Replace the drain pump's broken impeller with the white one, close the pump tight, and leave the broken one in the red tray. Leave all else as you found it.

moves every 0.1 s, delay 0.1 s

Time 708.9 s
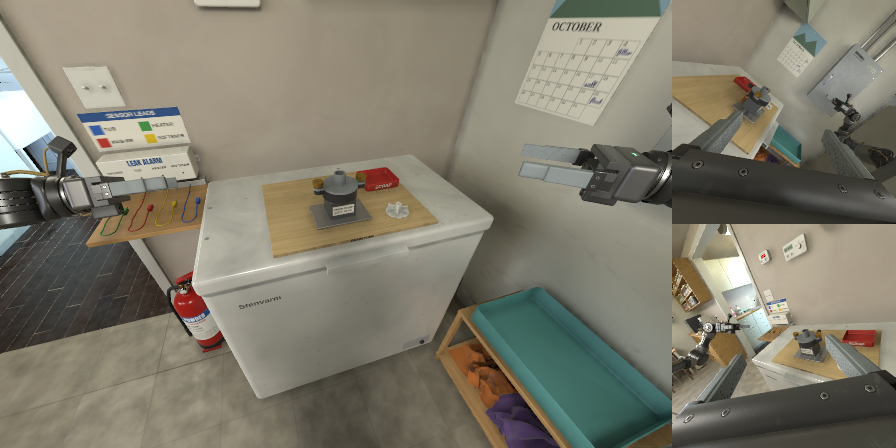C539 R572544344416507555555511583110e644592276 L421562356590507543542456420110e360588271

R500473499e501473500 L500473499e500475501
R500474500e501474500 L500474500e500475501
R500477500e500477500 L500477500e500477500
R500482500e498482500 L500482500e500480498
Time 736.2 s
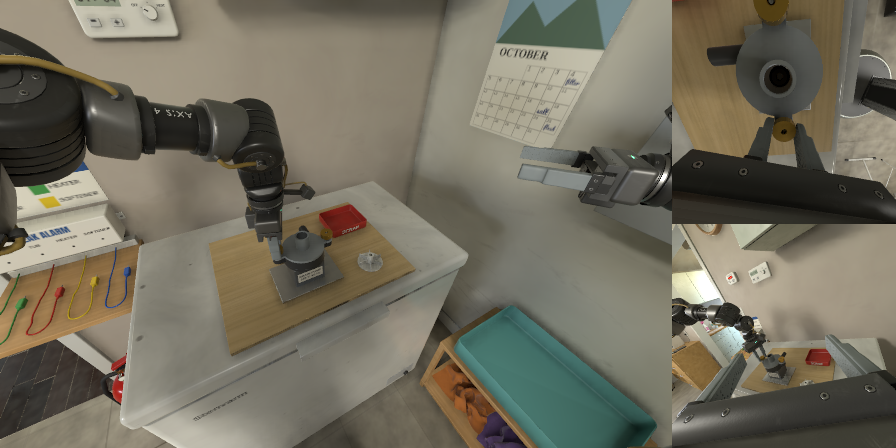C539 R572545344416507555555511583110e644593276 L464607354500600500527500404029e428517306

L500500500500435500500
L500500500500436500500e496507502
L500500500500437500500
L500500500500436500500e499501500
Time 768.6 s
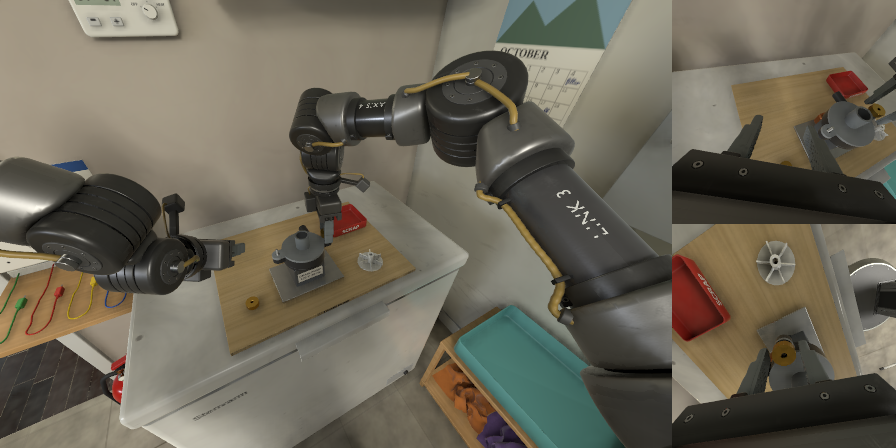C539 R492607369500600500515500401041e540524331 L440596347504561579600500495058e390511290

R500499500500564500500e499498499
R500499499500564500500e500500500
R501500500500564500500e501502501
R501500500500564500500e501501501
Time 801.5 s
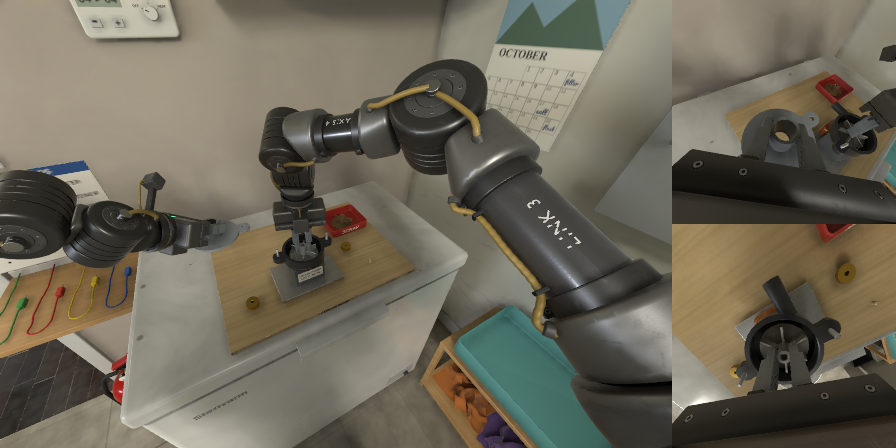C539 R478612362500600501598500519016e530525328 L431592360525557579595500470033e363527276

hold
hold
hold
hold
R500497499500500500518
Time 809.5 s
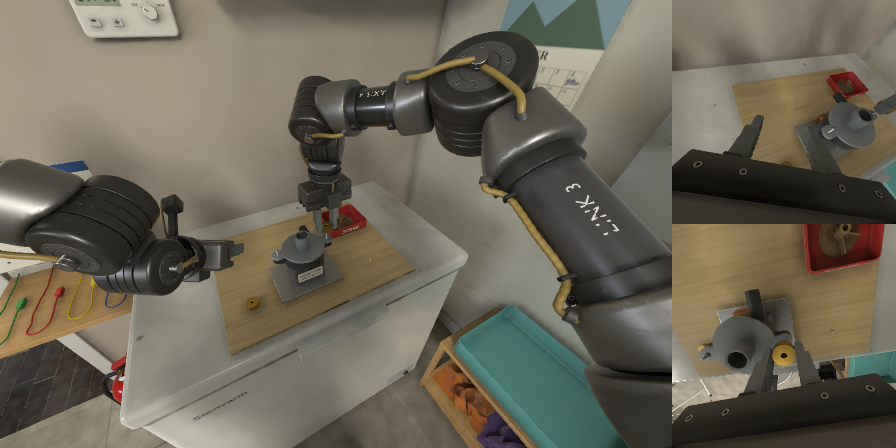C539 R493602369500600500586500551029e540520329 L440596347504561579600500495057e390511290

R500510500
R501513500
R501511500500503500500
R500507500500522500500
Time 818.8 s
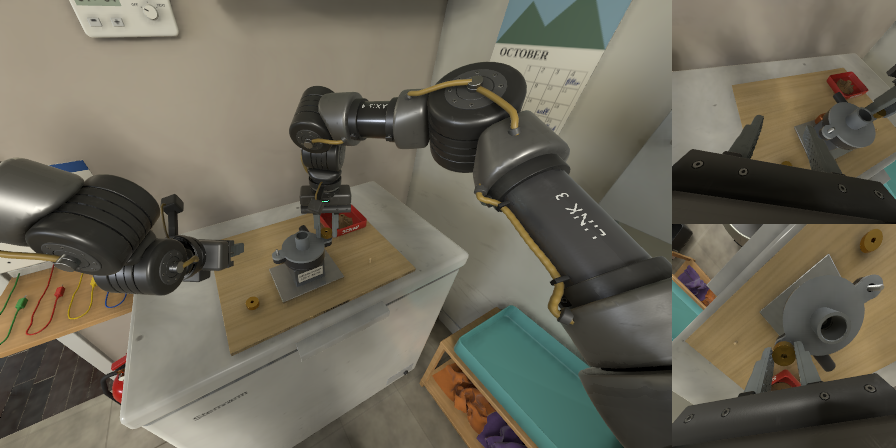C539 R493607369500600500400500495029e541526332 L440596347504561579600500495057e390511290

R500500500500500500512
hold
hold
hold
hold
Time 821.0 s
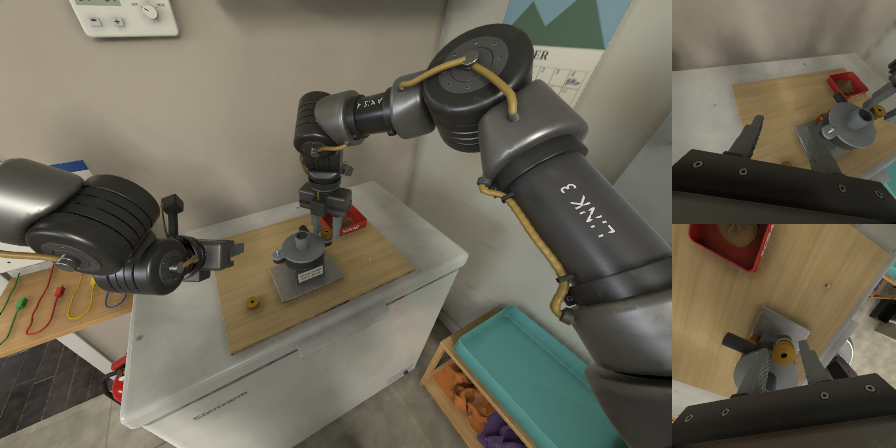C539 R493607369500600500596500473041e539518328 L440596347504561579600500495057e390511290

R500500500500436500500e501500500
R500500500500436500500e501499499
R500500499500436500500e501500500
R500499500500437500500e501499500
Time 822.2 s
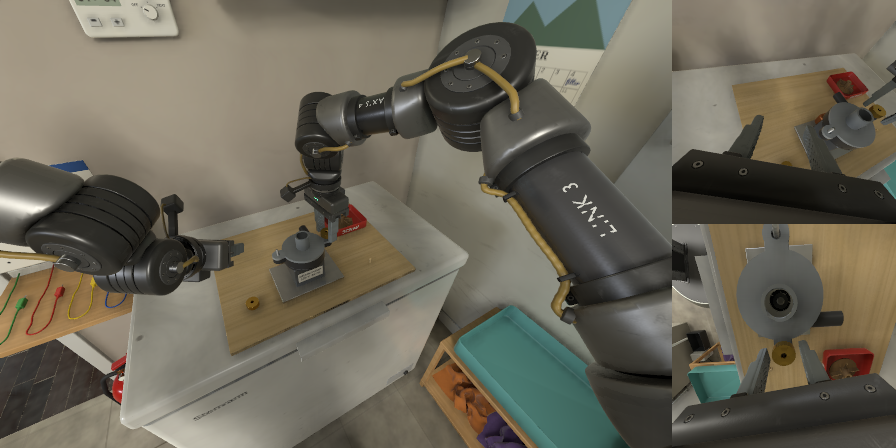C539 R493607369500600500424500564041e538516327 L440596347504561579600500495057e390511290

hold
hold
R500500500500500500500
hold
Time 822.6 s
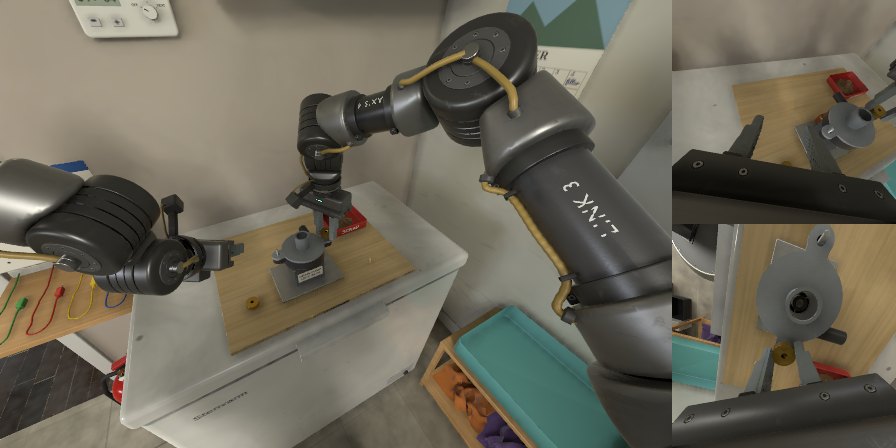C539 R493607369500600500415500552029e538516327 L440596347504561579600500495057e390511290

R500500500500513500500
R500500500500537500500
R500500500500555500500
R500500500500563500500
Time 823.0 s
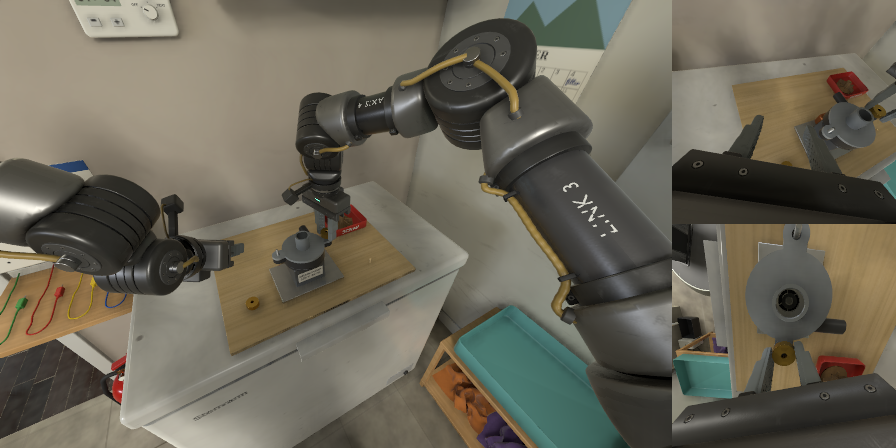C539 R493607369500600500435500576029e539517328 L440596347504561579600500495057e390511290

R500500500500564500500
R500500500500564500500
R500500500500563500500e502510504
R500500500500563500500e501503501
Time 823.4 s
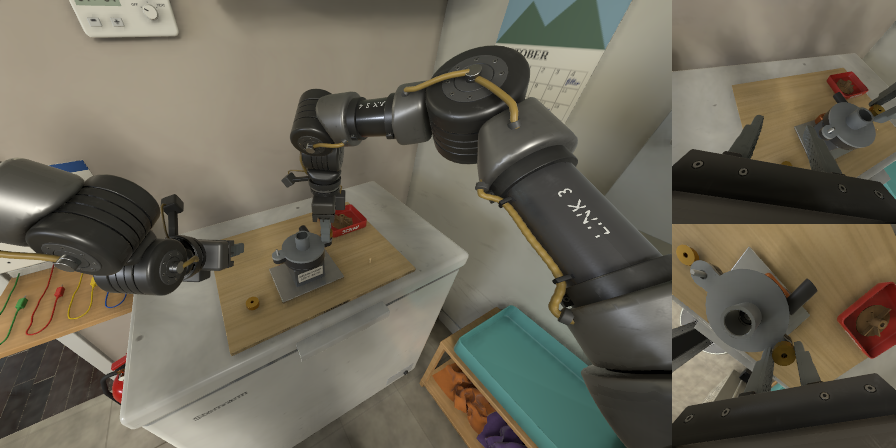C539 R493607369500600500516500599029e540523330 L440596347504561579600500495057e390511290

R500500500500564500500e500500500
R500500500500564500500e501501500
R500500500500564500500e501501500
R500500500500564500500e500499499
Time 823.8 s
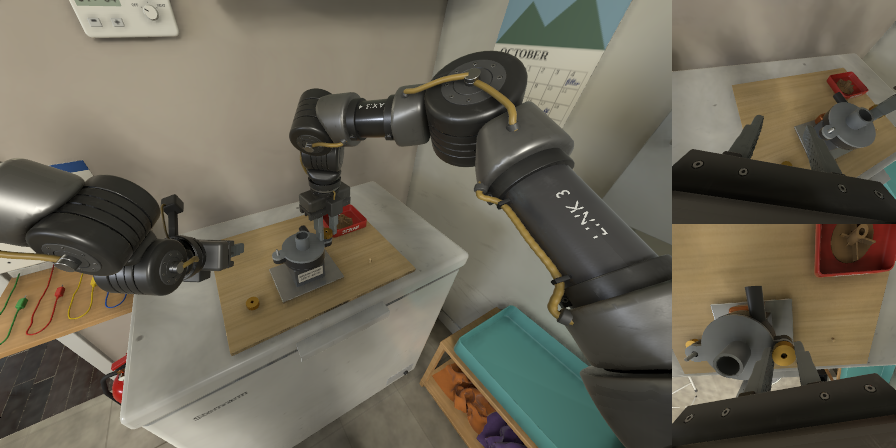C539 R493607369500600500586500551029e540524331 L440596347504561579600500495057e390511290

R500500500500564500500e500498499
R500500500500563500500e501501500
R500500500500564500500e501502501
R500500500500564500500e501500500
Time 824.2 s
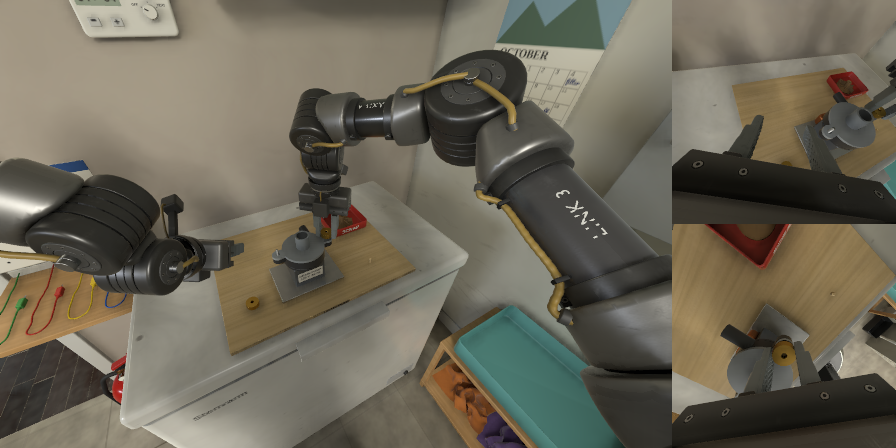C539 R493607369500600500595500467029e540524331 L440596347504561579600500495057e390511290

R500500500500564500500e500498499
R500500500500564500500e501500500
R500500500500564500500e501501501
R500500500500565500500e500500500
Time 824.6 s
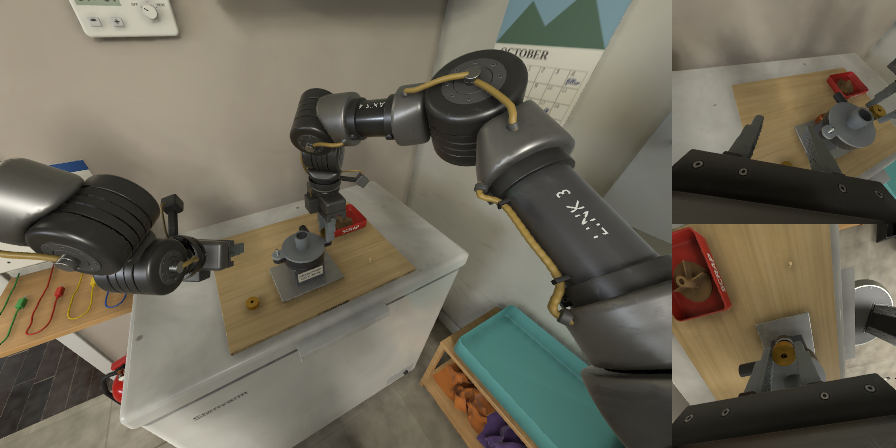C539 R493607369500600500536500407029e540524331 L440596347504561579600500495057e390511290

R500500500500565500500e500499500
R500500500500563500500e501500500
R500500500500563500500e500501501
R500500500500564500500e500500500
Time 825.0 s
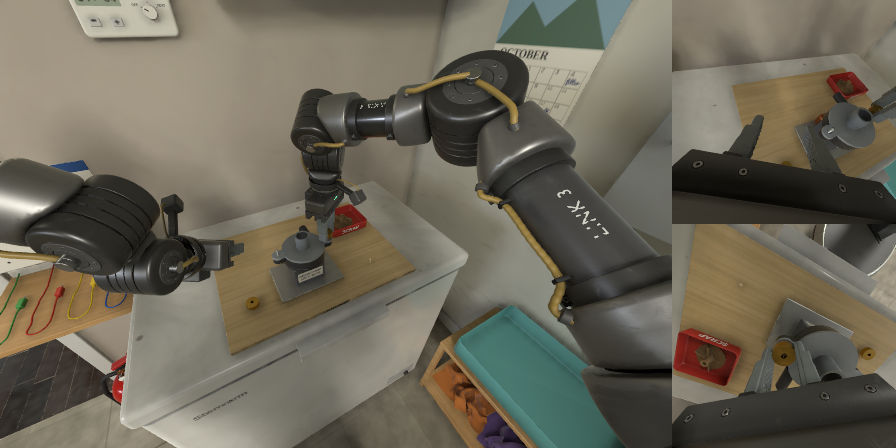C539 R493607369500600500451500413029e540524331 L440596347504561579600500495057e390511290

R500500500500564500500
R500500500500563500500e500504502
R500500500500551500500
R500500500500528500500e497499500
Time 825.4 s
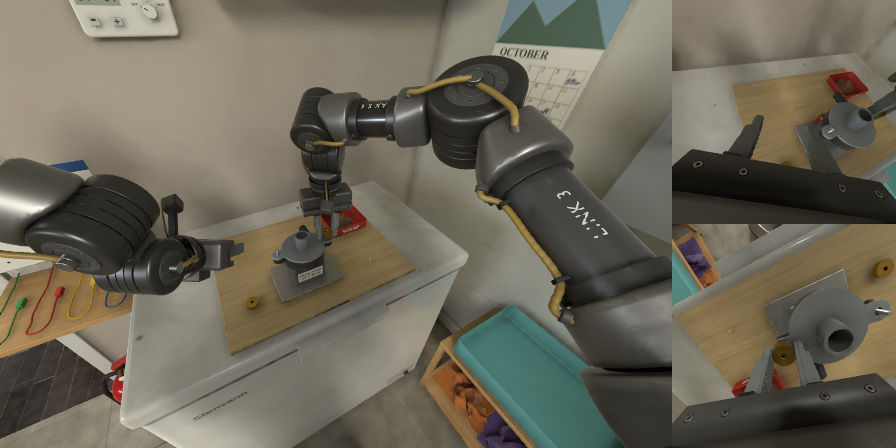C539 R493607369500600500402500480029e541525331 L440596347504561579600500495057e390511290

R500500500500509500500
hold
hold
R500500500500500500512
hold
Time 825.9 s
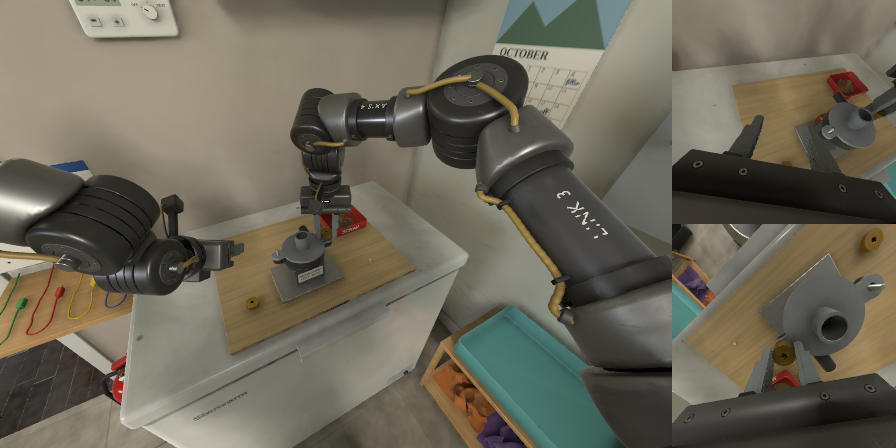C539 R493607369500600500400500495029e541525331 L440596347504561579600500495057e390511290

hold
hold
R500499500500496500500
R500499500500476500500
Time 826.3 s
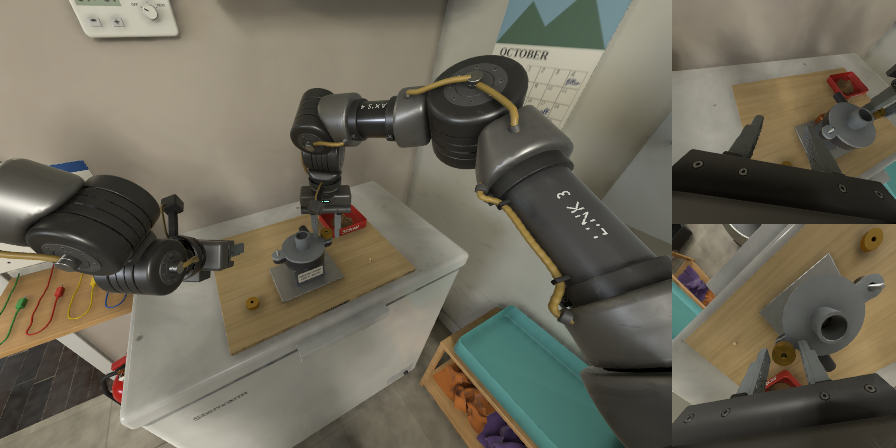C539 R493607369500600500400500494041e541525331 L440596347504561579600500495057e390511290

R500499500500453500500
R500500499500440500500e496486493
R500500499500437500500
R501500500500437500500
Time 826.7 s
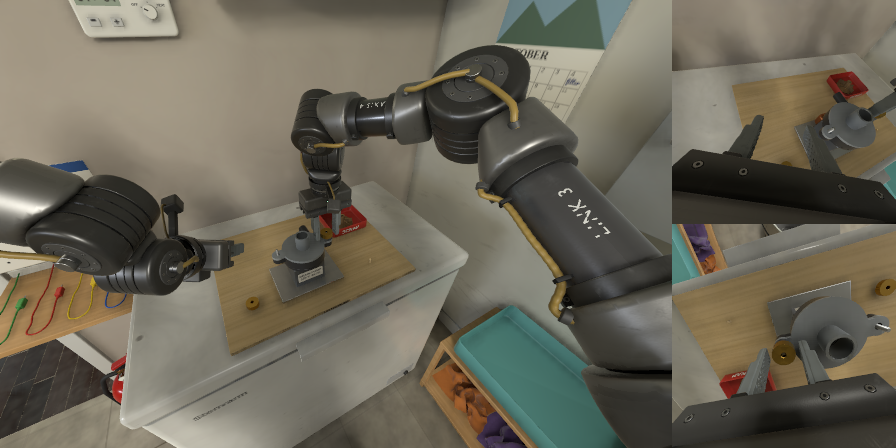C539 R493607369500600500416500445041e540522330 L440596347504561579600500495057e390511290

R500500500500436500500e497494497
R500500500500436500500e499498499
R500500500500436500500e500500500
R500500500500437500500e500501500
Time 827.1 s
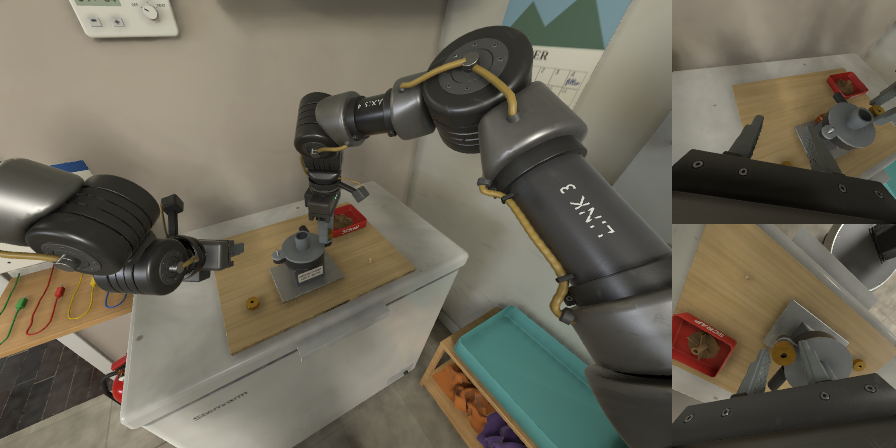C539 R493607369500600500499500400041e539519328 L440596347504561579600500495057e390511290

R500499500500437500500e500500500
R500500500500437500500e500500500
R500500500500436500500e500500500
R500500500500436500500e500499499
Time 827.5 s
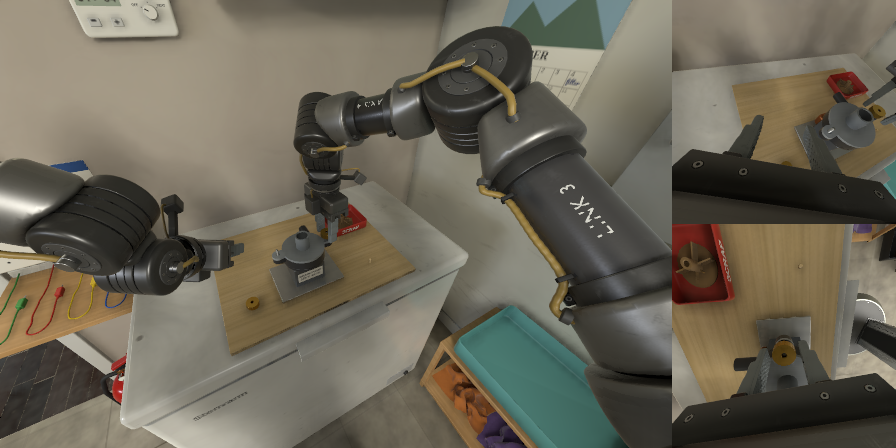C539 R493607369500600500568500427041e539519328 L440596347504561579600500495057e390511290

R500499500500436500500e501499499
R500500500500436500500e501500500
R500500499500436500500e502502501
R500500500500437500500
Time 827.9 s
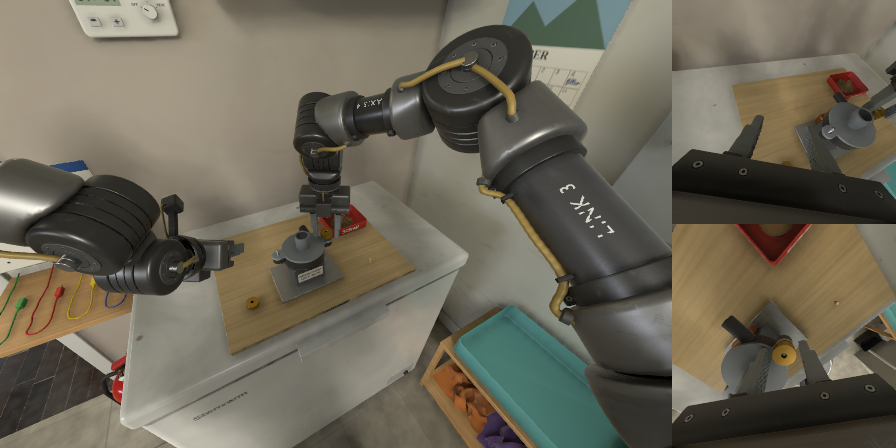C539 R493607369500600500600500506041e538519328 L440596347504561579600500495057e390511290

R500500500500436500500e501498499
R500499500500436500500e501499500
R500500500500436500500e503502501
R501500500500437500500e501500500
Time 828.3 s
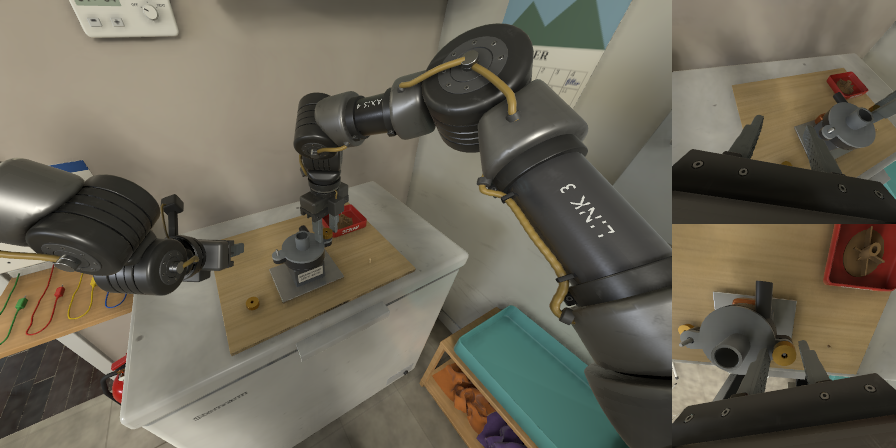C539 R493607369500600500560500580041e539518328 L440596347504561579600500495057e390511290

R501500500500436500500e501499500
R500499499500436500500e500499500
R500500499500437500500e500500500
R500500500500436500500
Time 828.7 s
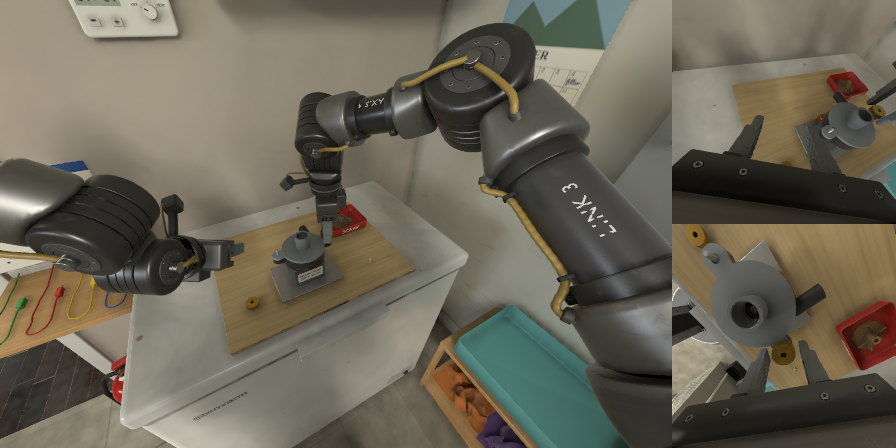C539 R493607369500600501477499597041e539518328 L440596347504561579600500495057e390511290

R500500500500440500460
R500499500500461500500
R500500499499483500500
R500500500
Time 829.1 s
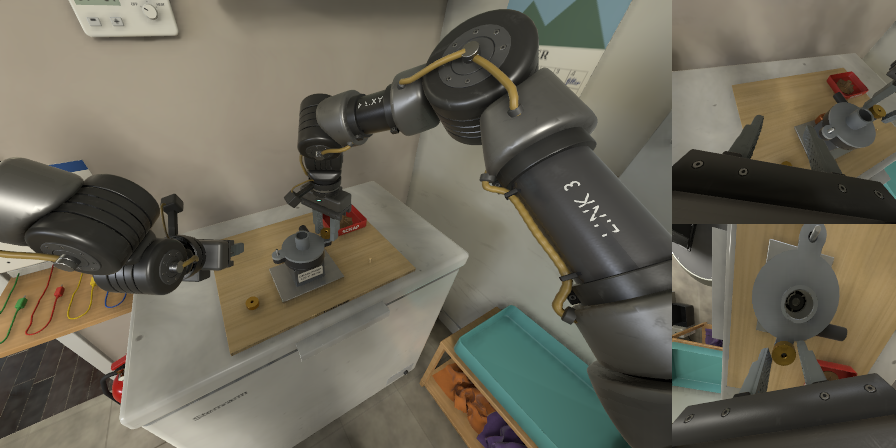C539 R493607369500600500417500555029e538515326 L440596347504561579600500495057e390510290

R500500500500504500500
R500500500500525500500
R500500500500547500500
R500500500500560500500
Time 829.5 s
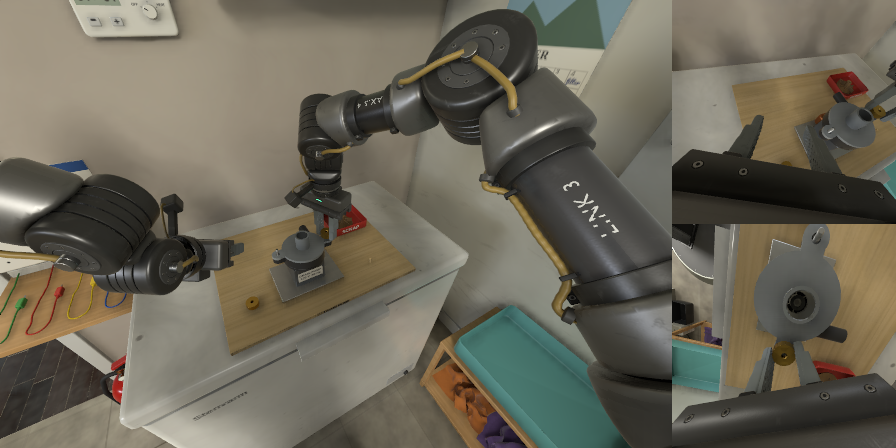C539 R493607369500600500421500562028e538516327 L440596347504561579600500495057e390510290

R500500500500563500500
R500500500500564500500
R500500500500564500500
R500500500500564500500e502509504
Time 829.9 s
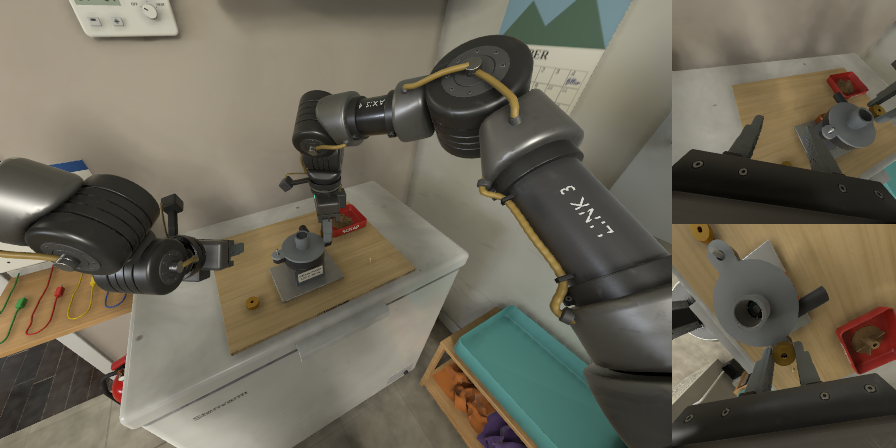C539 R493607369500600500494500600028e540521330 L440596347504561579600500495057e390510290

R500500500500564500500e501504502
R500500500500564500500e500502501
R500500500500564500500e500501500
R500500500500564500500e500499499
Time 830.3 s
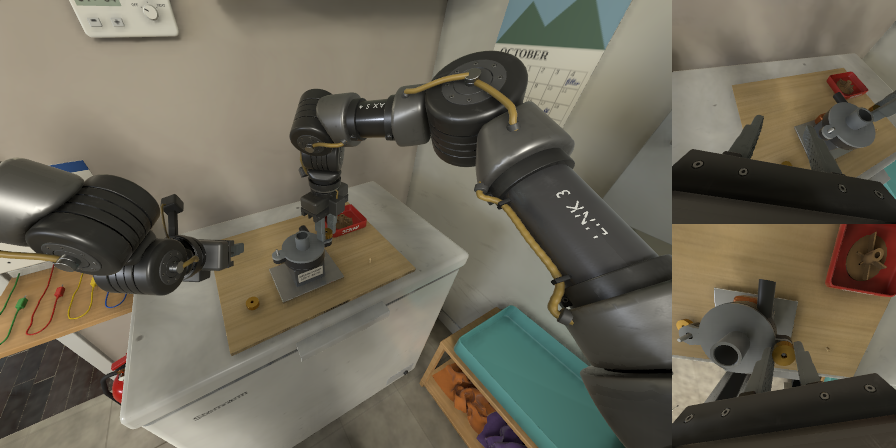C539 R493607369500600500580500560028e540524331 L440596347504561579600500495057e390511290

R500500500500563500500e500498499
R500500500500564500500e500500500
R500500500500564500500e500502501
R500500500500564500500e500500500
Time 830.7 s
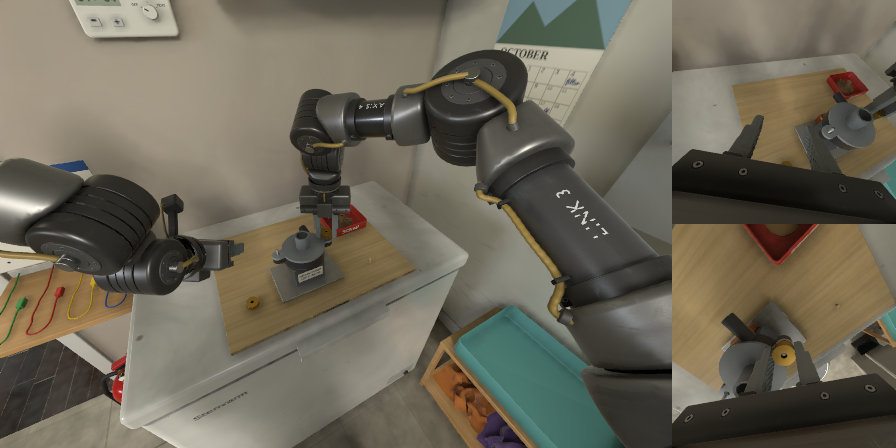C539 R493607369500600500599500489028e540524331 L440596347504561579600500495057e390511290

R500500500500564500500e500499500
R500500500500564500500e500500500
R500500500500564500500e500501500
R500500500500564500500e500500500
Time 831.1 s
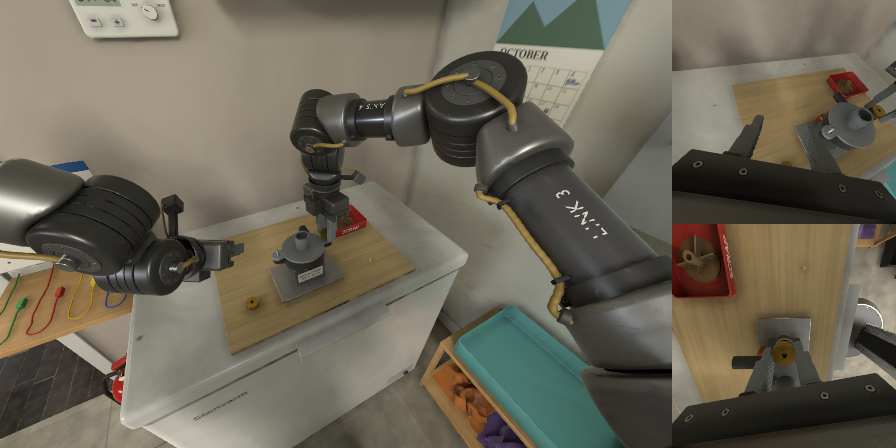C539 R493607369500600500555500417028e540524331 L440596347504561579600500495057e390511290

R500500500500564500500e500499500
R500500500500564500500e500501501
R500500500500564500500e500500500
R500500500500564500500e500500500
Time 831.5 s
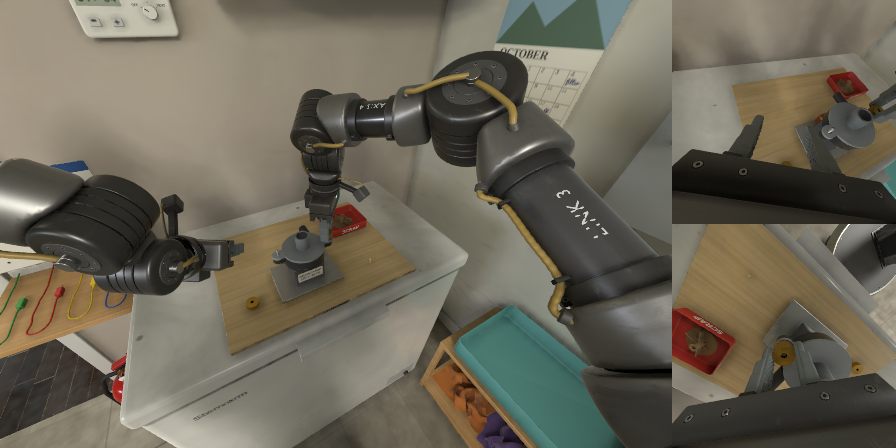C539 R493607369500600500471500404028e540524331 L440596347504561579600500495057e390511290

R500500500500564500500e500500500
R500500500500563500500e500502501
R500500500500560500500
R500500500500540500500
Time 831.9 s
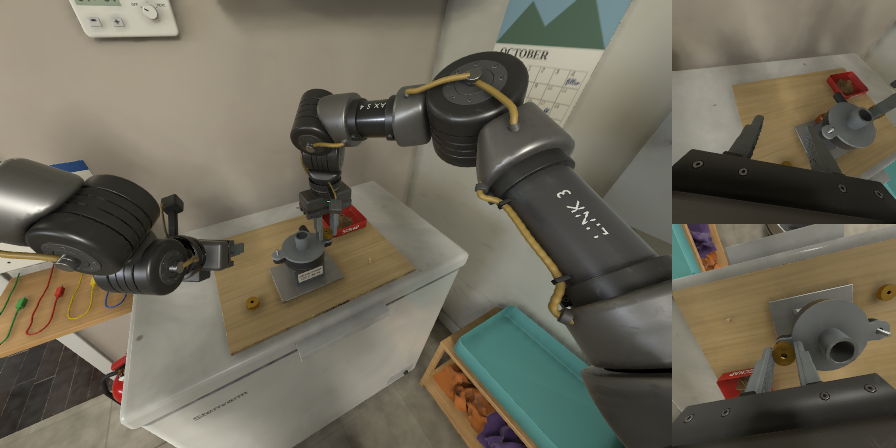C539 R493607369500600500408500461028e541524331 L440596347504561579600500495057e390511290

hold
hold
hold
R500500500500500500513
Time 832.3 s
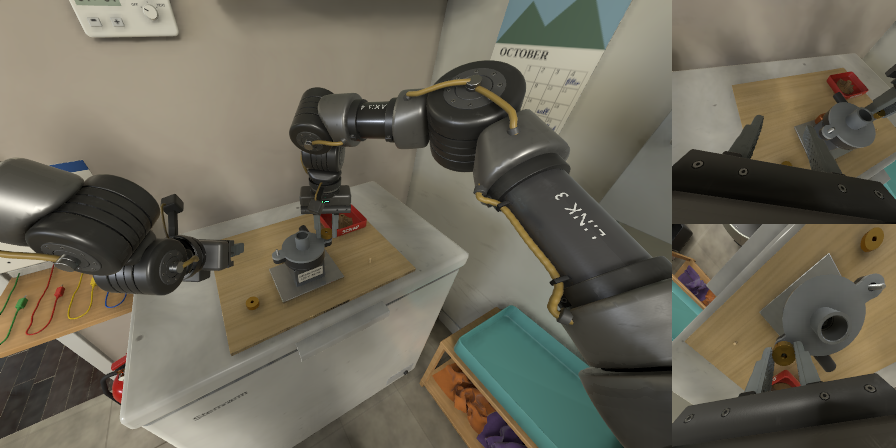C539 R493607369500600500400500495028e541526332 L440596347504561579600500495057e390511290

hold
hold
hold
R500500499500496500500
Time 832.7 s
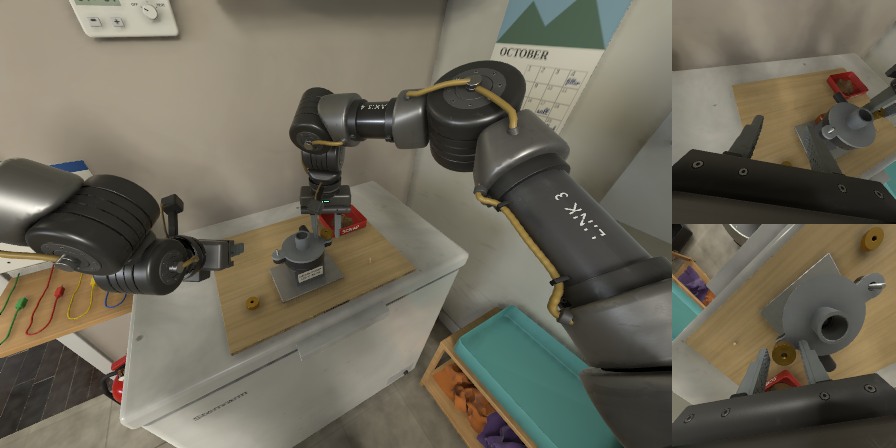C539 R493607369500600500400500495041e541526332 L440596347504561579600500495057e390511290

R500500499500476500500
R500499500500453500500e497488495
R500499500500440500500
R500499500500437500500
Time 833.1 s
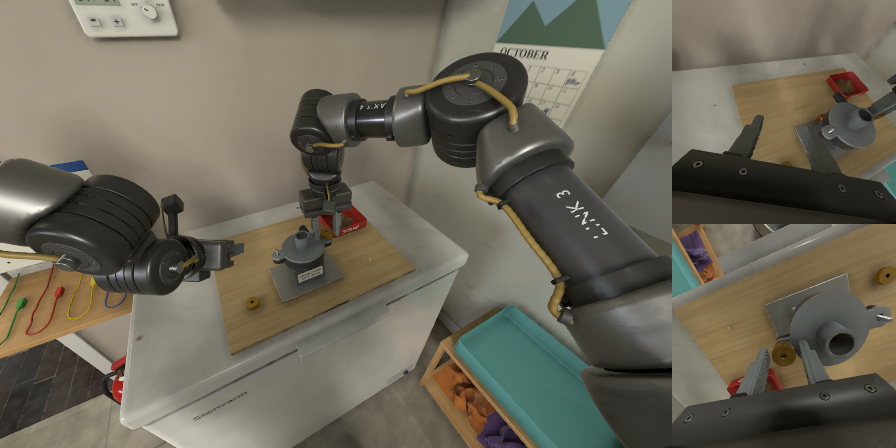C539 R493607369500600500411500455041e540524331 L440596347504561579600500495057e390511290

R500500500500437500500e495487493
R501500500500436500500
R501500499500436500500e498495497
R500499500500437500500e500502501
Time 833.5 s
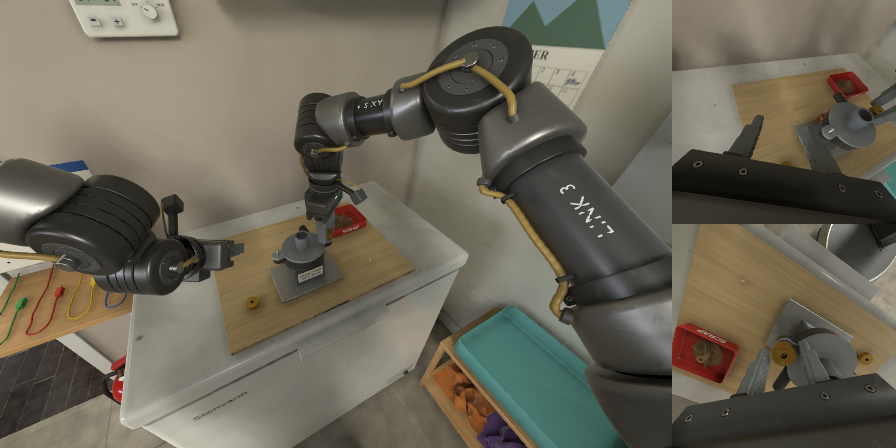C539 R493607369500600500477500403041e539519328 L440596347504561579600500495057e390511290

R500500500500437500500
R500500500500436500500e499499500
R500500500500436500500e500500500
R500500500500436500500e501502501
